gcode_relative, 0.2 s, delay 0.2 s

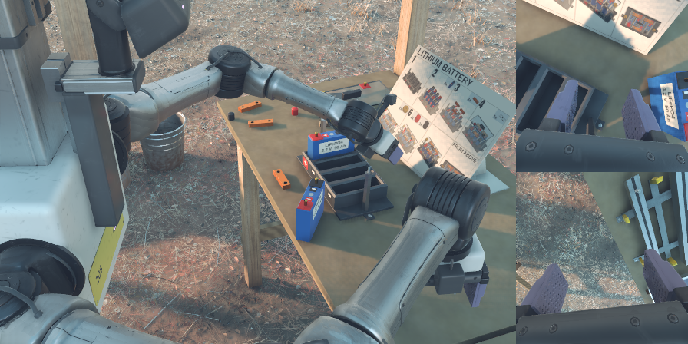R 597 -154 1218, 5 6 -100, 100 6 5, 94. L 651 505 1019, 52 40 -76, 61 -80 0, 56. Base. Camera 380 -727 1843, -4 81 -58, 100 2 -3

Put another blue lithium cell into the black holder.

T2 G91 G1 X26.3 Y-41.3 Z4.6 A0.6 B-0.8 C3.8 S55.9
